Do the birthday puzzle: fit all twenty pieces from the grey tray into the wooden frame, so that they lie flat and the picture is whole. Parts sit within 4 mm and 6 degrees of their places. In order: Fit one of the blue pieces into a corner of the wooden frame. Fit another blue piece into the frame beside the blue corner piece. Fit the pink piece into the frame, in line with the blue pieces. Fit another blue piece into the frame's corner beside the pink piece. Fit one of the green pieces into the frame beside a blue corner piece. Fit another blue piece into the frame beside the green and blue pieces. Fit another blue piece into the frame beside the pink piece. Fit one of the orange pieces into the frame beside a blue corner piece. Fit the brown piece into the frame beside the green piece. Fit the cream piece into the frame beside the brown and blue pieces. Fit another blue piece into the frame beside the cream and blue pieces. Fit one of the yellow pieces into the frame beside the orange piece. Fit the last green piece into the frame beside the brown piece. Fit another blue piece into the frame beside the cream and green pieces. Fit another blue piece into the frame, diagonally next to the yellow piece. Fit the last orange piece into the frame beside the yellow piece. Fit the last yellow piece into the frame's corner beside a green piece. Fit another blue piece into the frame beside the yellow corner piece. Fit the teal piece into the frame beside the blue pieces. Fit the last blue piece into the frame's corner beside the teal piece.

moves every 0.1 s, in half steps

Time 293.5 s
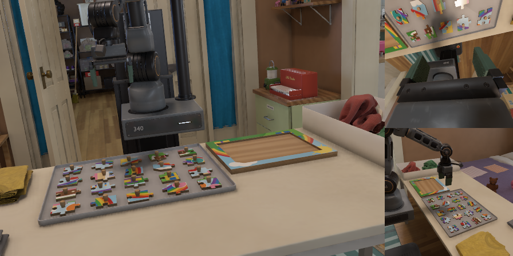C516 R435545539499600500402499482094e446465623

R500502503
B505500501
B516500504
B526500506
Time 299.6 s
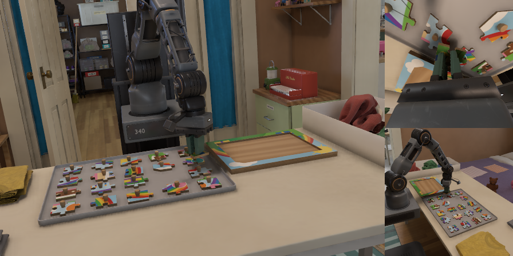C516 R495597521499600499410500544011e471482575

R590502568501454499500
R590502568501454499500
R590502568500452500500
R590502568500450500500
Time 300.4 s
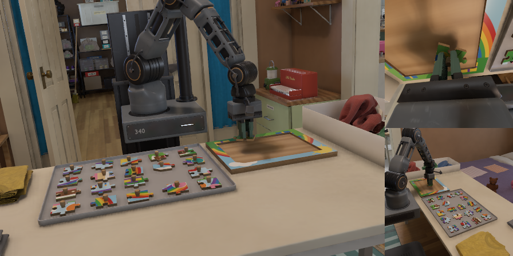C516 R535597550499600500404499473011e489483589

R590502568501456499500
R591502567501458499500
R588502567500462500500
R584504563500466500500
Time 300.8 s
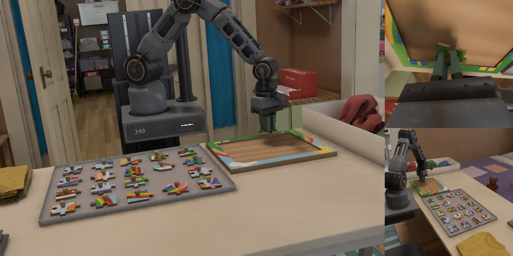C516 R555597564499600500417499444011e499488595

R572506555501474499500
R559510545501482499500
R540516533500490500500
R523518519500496500500
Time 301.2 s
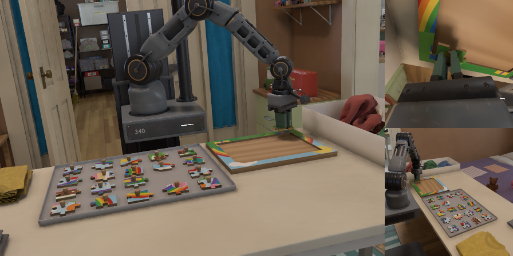C516 R568598573499600500426499433011e507494599

R510512510
hold
hold
hold
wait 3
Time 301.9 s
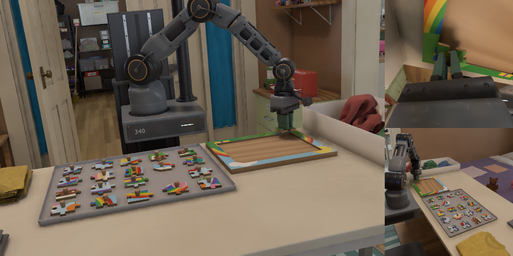C516 R570600575499600500427500432011e508495600

R499514501
R500524500500502500500
R500524500
R499516501
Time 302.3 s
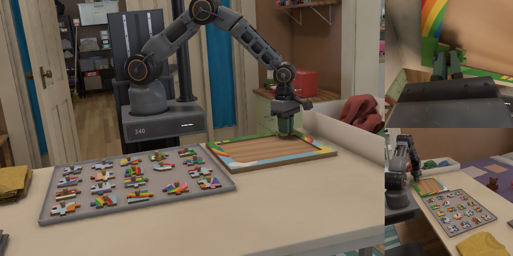C516 R570604574499600500426500433011e509497599

R497512503
R499512504
R500510503
R502508504
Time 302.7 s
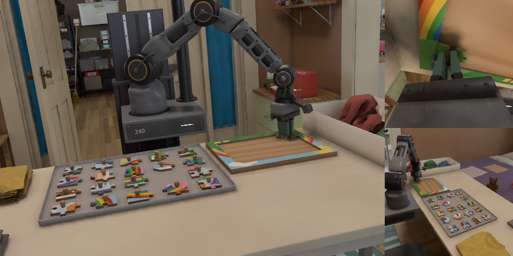C516 R570606574499600500426500433011e510499599

hold
hold
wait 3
R499500501499500499516
hold
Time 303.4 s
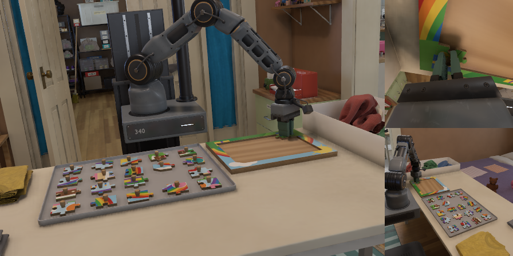C516 R570606575499600500426500433011e510499599

R499502504500500500500
R499502504
hold
hold
hold
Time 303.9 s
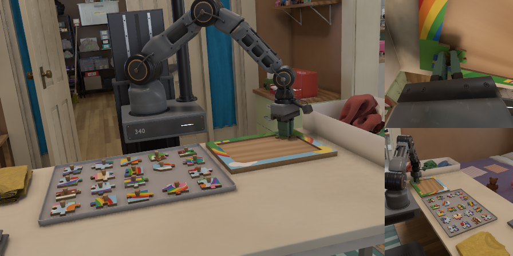C516 R570606575500600500426500433011e510499599

hold
hold
hold
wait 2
R496476499
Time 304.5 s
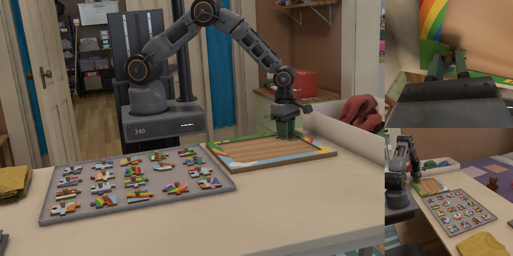C516 R570606575500600500426500433027e510499599

R488452489500502500500
R468454464500506500500
R449472441500508500500
R439488428500510500500
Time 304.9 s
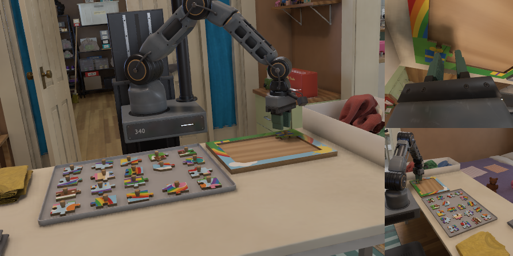C516 R565598569500600500424500435027e504492596

R436496423499514501500
R436500423499514501500
R436502423500514500500
R434502424500516500500
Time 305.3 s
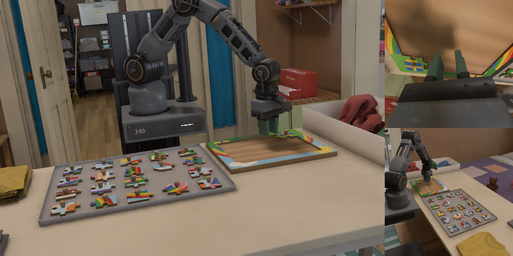C516 R549597549500600501417500444027e496489588

R434500424497516500500
R436500425497516500500
R436502423499518501500
R436502423499518501500
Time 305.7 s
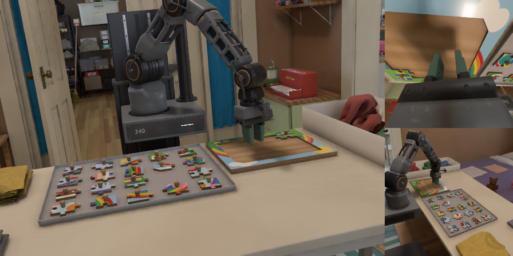C516 R535597532500600500411500455027e490489580

R434500424500516500500
R434500424500516500500
R437502424499516501500
R437502424497514500500
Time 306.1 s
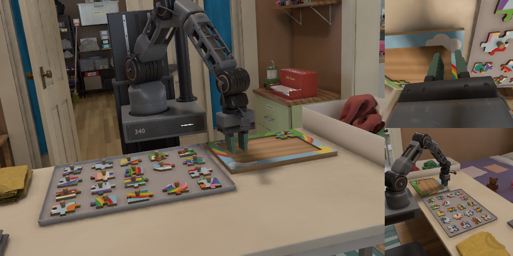C516 R522597517500600500406500465027e483491571

R437500424499514499500
R436502425500512500500
R440504429499512501500
R447508439499510501500
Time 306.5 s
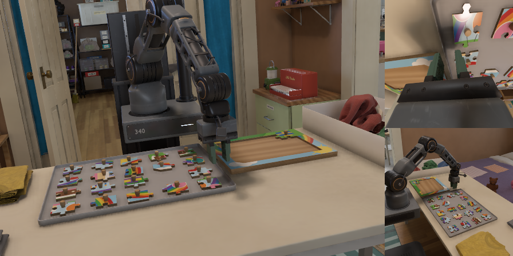C516 R507597497500600500403500476027e476496563

R458510452499506501500
R472516468
R484520485499502499500
R493514496
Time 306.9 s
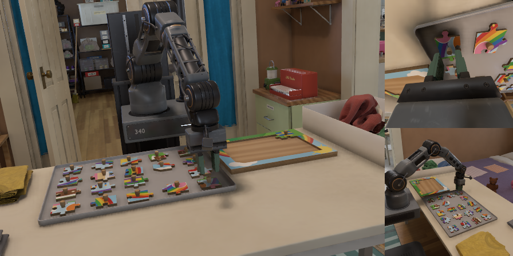C516 R500601489500600500402500479027e474501558

hold
hold
hold
hold
R500518503
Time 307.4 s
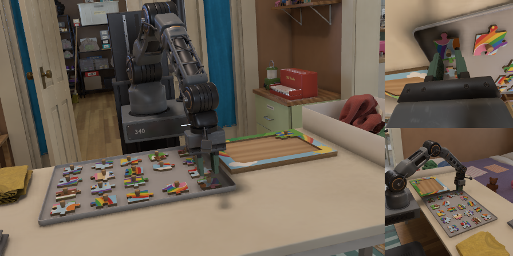C516 R500601489500600500402500479027e474501558

R501534501499498501500
R501534501
R500522503
hold
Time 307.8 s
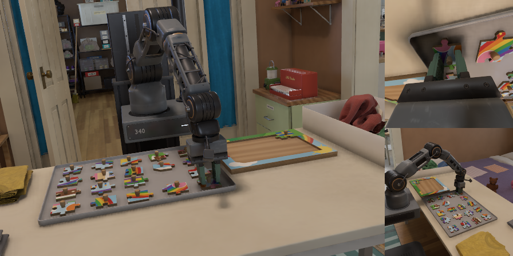C516 R500607489499600499402499478027e475505556

hold
R499500504500500500473
hold
hold
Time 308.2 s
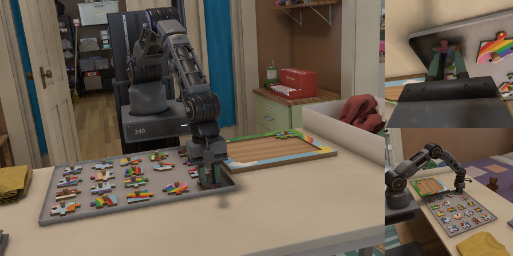C516 R500608489499600499402499478025e475505556

hold
hold
hold
hold
hold
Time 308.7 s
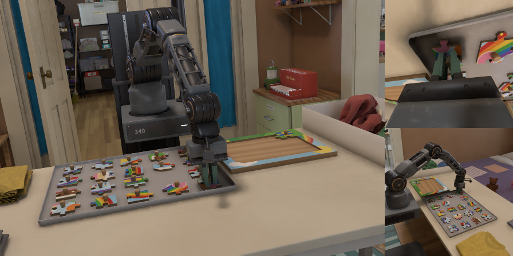C516 R500608489499600499402499478011e475505556

R502476504
R509452511
R531448537
R554460559
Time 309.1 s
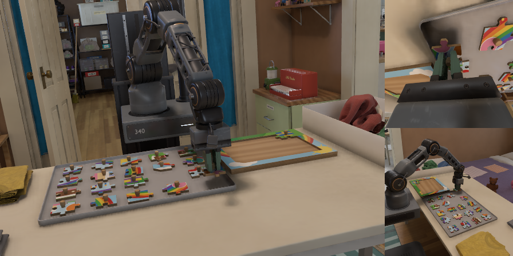C516 R503600492500600499402500478011e475499560

R568478573
R573492577
R574500579
R576500577
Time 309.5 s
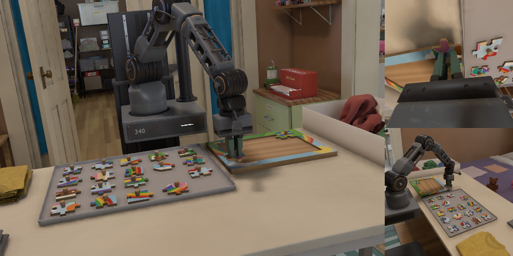C516 R522597510499600499402499478011e482494569

R574500579
R574502579
R574502579500498500500
R574500579
